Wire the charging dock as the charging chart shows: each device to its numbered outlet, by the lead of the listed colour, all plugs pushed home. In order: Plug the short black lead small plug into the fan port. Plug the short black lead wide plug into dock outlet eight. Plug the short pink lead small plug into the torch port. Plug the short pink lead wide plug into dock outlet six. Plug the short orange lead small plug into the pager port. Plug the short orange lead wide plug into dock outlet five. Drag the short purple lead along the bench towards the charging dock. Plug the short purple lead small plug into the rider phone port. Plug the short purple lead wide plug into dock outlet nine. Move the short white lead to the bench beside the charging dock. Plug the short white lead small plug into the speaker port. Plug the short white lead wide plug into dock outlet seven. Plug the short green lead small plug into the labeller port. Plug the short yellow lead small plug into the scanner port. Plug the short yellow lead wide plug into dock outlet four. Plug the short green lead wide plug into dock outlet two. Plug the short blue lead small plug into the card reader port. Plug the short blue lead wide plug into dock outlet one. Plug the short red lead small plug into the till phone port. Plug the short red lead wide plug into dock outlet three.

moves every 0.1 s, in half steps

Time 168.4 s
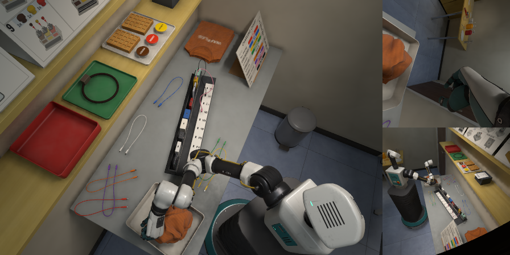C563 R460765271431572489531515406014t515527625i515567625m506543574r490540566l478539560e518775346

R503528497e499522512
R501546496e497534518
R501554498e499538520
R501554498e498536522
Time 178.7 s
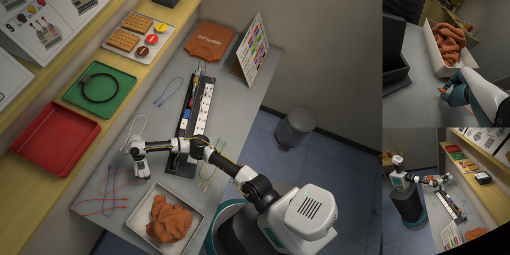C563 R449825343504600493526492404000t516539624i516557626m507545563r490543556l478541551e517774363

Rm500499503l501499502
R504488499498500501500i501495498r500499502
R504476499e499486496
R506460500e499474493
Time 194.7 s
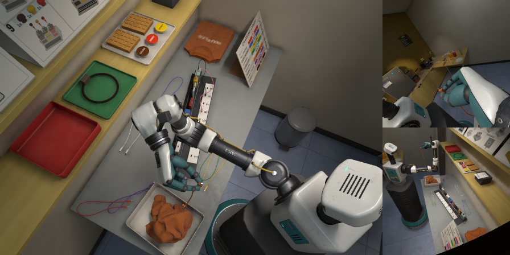C563 R508663292585542469466500406000t515539624i516557625m507545566r490542559l479541553e506714353

hold
hold
hold
hold
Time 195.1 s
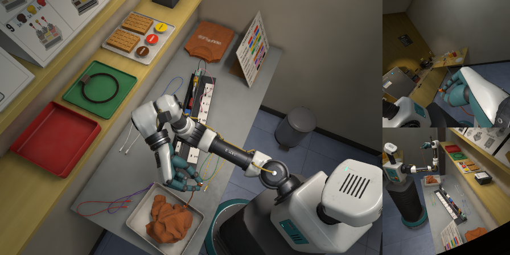C563 R508663292585542469466500406000t515539624i516557625m507545566r490542559l479541553e506714353

hold
hold
hold
hold
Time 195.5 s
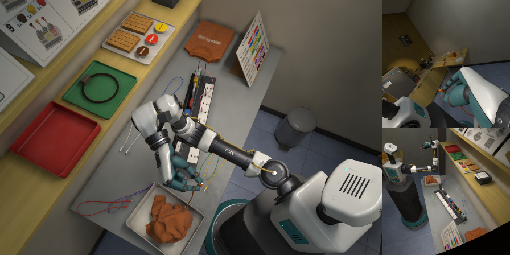C563 R508663292585542469466500406000t515539624i516557625m507545566r490542559l479541553e506714353

hold
hold
hold
hold
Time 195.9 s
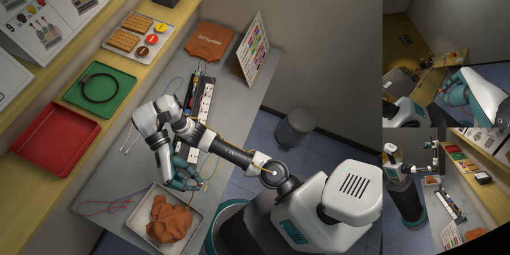C563 R508663292585542469466500406000t515539624i516557625m507545566r490542559l479541553e506714353

hold
hold
hold
hold
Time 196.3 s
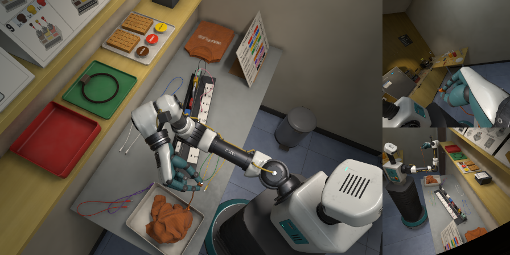C563 R508663292585542469466500406000t515539624i516557625m507545566r490542559l479541553e506714353

hold
hold
B499499497
B496497489
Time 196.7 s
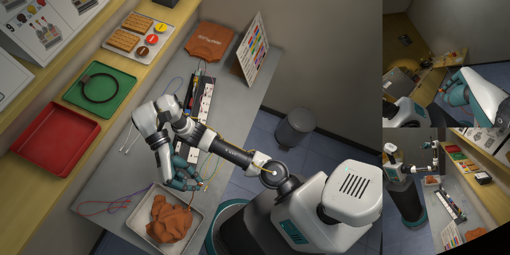C563 R508663293585542469466500406000t515539624i516557625m507545566r490542559l479541553e507714353

B492493477
B487489464
B482486453
B478484443
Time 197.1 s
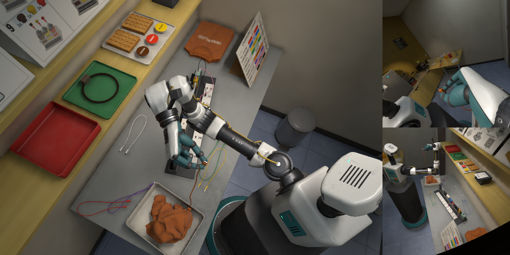C563 R512663311581542460456500410000t515539624i516557625m507545566r490542559l479541553e517713369

B475481435
B473479427
B471478422
B469477417
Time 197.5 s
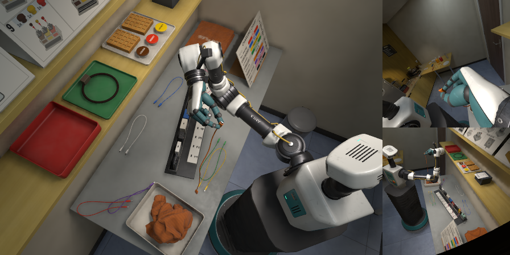C563 R527663343571542444438500422000t515539624i516557625m507545566r490542559l479541553e541714397

B468477417
B468477417
B470478420
B471479423
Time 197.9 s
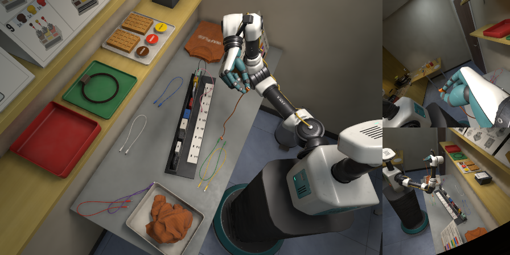C563 R551663374556542429421500438000t515539624i516557625m507545566r490542559l479541553e577714423

B473480429
B477482438
B481485447
B484488457
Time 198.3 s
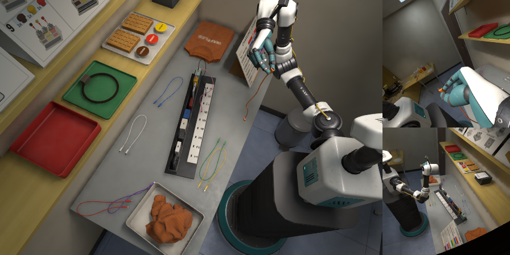C563 R573663393543542420412500453000t515539624i516557625m507545566r490542559l479541553e609714438

B488490468
B492494479
hold
hold
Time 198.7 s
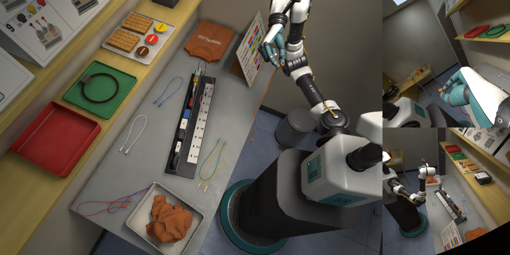C563 R580663397539542418410500457000t515539624i516557625m507545566r490542559l479541553e621714441

hold
hold
hold
hold
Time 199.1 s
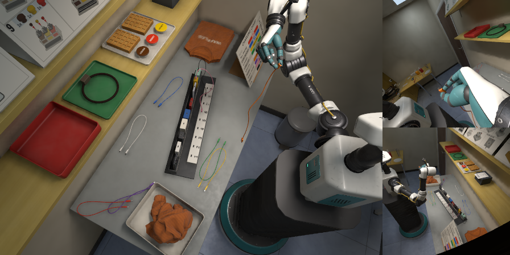C563 R579663397539542418410500457000t515539624i516557625m507545566r490542559l479541553e621714441

hold
hold
hold
hold
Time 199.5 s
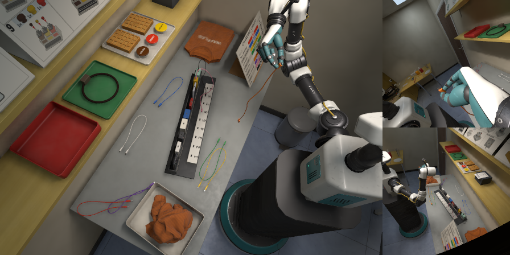C563 R579663397539542418410500457000t515539624i516557625m507545566r490542559l479541553e621714441

hold
hold
hold
hold
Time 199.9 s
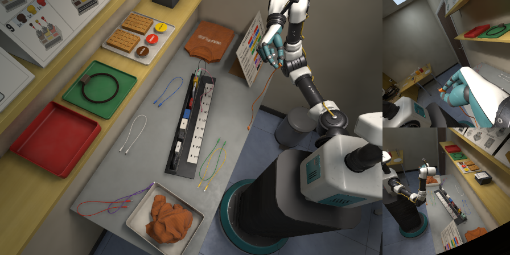C563 R579663397539542418410500457000t515539624i516557625m507545566r490542559l479541553e621714441

hold
hold
hold
hold
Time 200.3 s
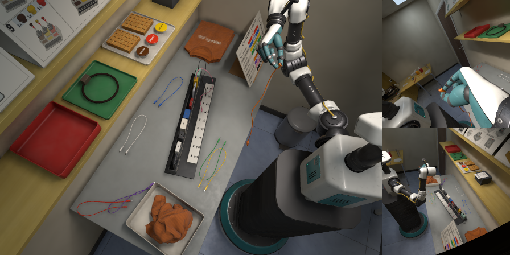C563 R579663397539542418410500457000t515539624i516557625m507545566r490542559l479541553e621714441

hold
hold
hold
hold
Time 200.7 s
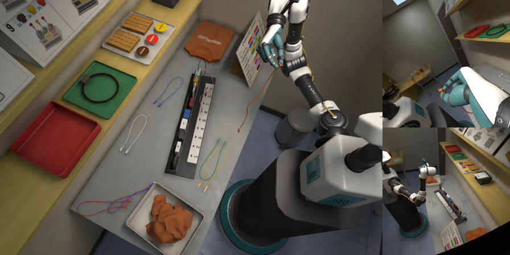C563 R579663397539542418410500457000t515539624i516557625m507545566r490542559l479541553e621714441

hold
hold
hold
hold
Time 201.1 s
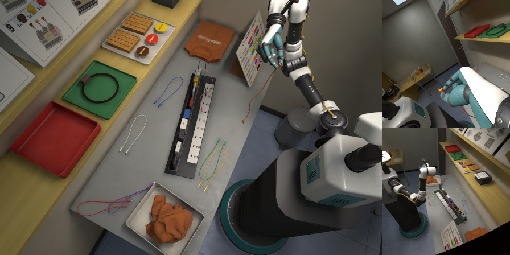C563 R579663397539542418410500457000t515539624i516557625m507545566r490542559l479541553e621714441

hold
hold
hold
hold
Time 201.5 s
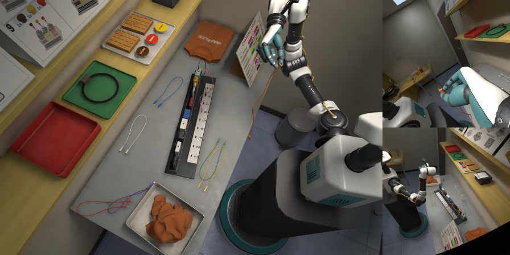C563 R579663397539542418410500457000t515539624i516557625m507545566r490542559l479541553e621714441

hold
hold
hold
hold
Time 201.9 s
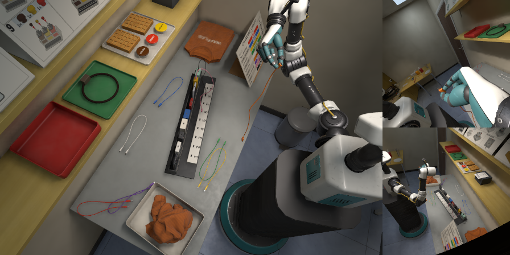C563 R579663397539542418410500457000t515539624i516557625m507545566r490542559l479541553e621714441

hold
hold
R488518523
R476540550500502500500
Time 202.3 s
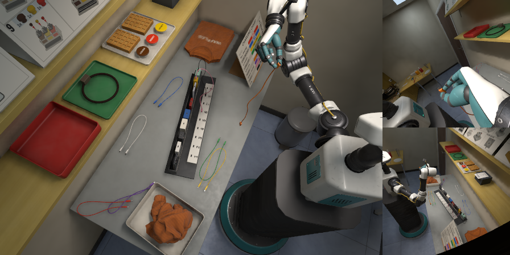C563 R578666400539542418410500457000t515539624i516557625m507545566r490542559l479541553e621714441

R469548562
R474540552500504500500t501506498
R484524529
R495508508t501505498i500496499
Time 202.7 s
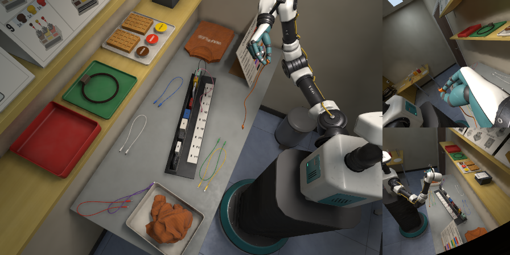C563 R573673410537542417409500459000t516540624i516557626m507545566r490542559l479541553e624716442

hold
hold
hold
hold
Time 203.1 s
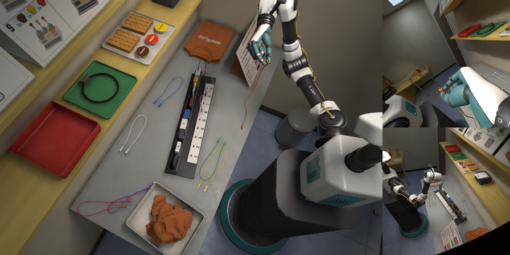C563 R574673409537542417409500459000t516540624i516558626m507545566r490542559l479541553e624716442

hold
R500496500
hold
hold
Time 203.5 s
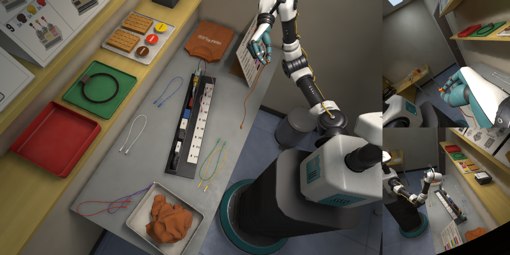C563 R574673410537542417409500459000t516540624i516558626m507545566r490542559l479541553e624716442

hold
hold
hold
hold
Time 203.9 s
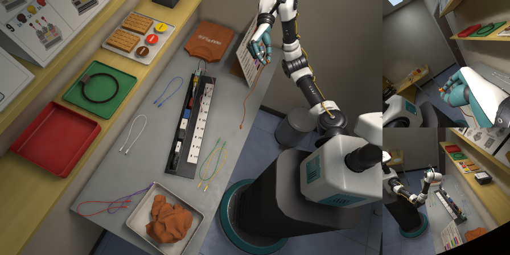C563 R574673410537542417409500459000t516540624i516558626m507545566r490542559l479541553e624716442

hold
hold
R500532494502496498500
R500566494504494498500t501504499i501494498
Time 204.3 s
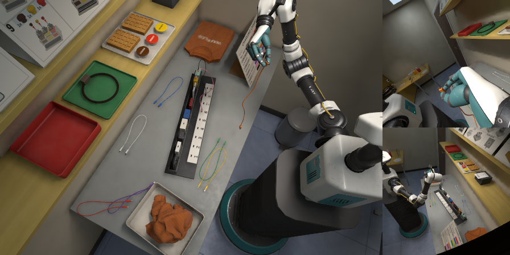C563 R574677409539543418410501457000t516540624i516558626m507545566r490542559l479541553e625717442

R500576494504492496500
R500560496504494498500t500505499i501493498r500500499
R500540496502496498500t500507498i501492498m500500499l500501499
R498526496t500506498i501494498
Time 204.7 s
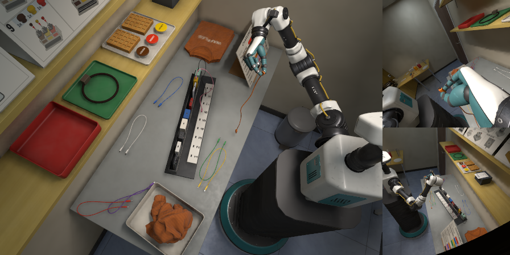C563 R574689409543543420411503454000t515539624i516557626m507545566r490542558l479541553e634718443

R498520496500498500500t501505498i501495498
R498518496500498500500
R500518498502498500500l500499501
R500518498502498498500
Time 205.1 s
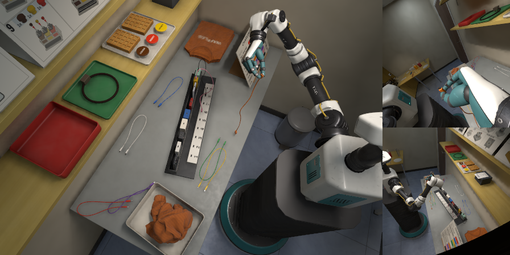C563 R574693409544543421412503453000t516539624i516557625m507545565r490542558l478541553e637718443

R500518498500496498500
R500518498
R500520498500498500500
R500518500500498500500
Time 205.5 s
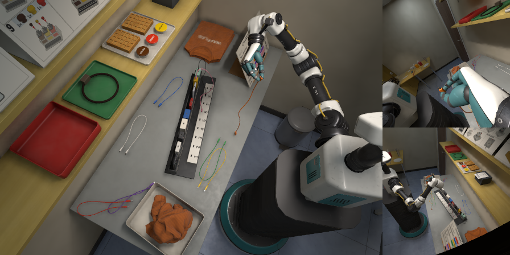C563 R574697409546543422413504451000t516539624i516557625m507545565r490542558l478540553e639718444

R502518502
R502518504500498500500
R501518508
R505520514
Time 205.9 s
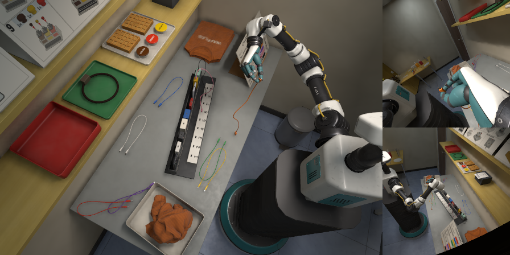C563 R574701411547542422413504450000t516539624i516557625m507545565r490542558l478540553e641718444

R513526539498500500500
R523532566496502502500
R531526587496504504500
R537516595495508508500
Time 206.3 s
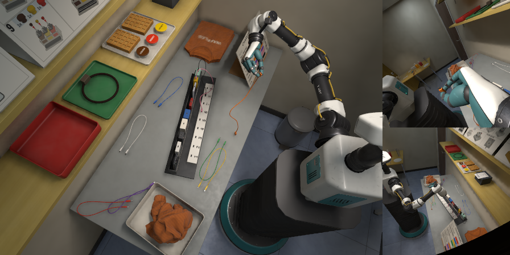C563 R579707425544541420412501452000t516539624i516557625m507545565r490542558l478540553e646713444

R530506599493514513500t500506498i501493498
R522504600493520515500t500507498i501492498l500501499
R507522587499524508500t500506498i501493498
R495544570508526501500t500507498i501492498m500500499r500500499
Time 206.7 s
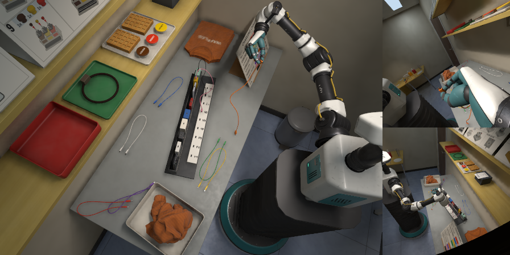C563 R582711444529542414406493465000t515539624i516557626m507545565r490542558l478541552e648710444

R490568555514522497500t501508497i502491497m500500498r499501498l501500499
R494582546518516497500t501510497i502490497
R505588542520510498500t501511496i502489496
R513590541522506496500t501512496i501488496l500501499
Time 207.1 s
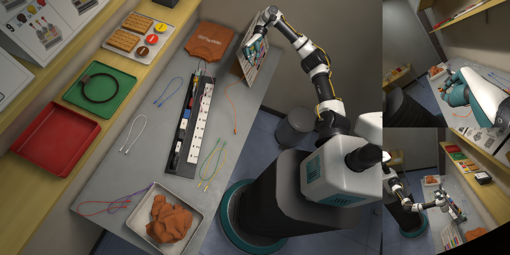C563 R581727455521551417403498475000t515540624i517557626m507545563r489543556l478541552e647713444

R521588538525504494500t501511496
R525590536527502492500
R527588534529500490500
R525588534531500490500
